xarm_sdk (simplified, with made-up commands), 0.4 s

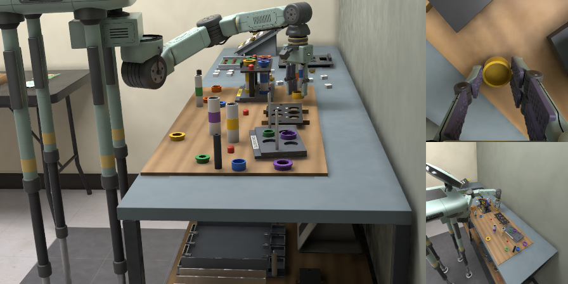R 721 30 57, 0 0 -100, -68 73 0, 38. Base. Camera 385 -1836 502, 2 95 -31, 100 -4 -5
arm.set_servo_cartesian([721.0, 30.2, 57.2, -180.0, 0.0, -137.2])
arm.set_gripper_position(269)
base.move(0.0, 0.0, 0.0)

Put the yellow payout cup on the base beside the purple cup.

arm.set_servo_cartesian([693.8, -51.8, 90.3, -179.9, 0.7, -133.8])
arm.set_gripper_position(205)
base.move(-0.1, 0.0, 0.0)
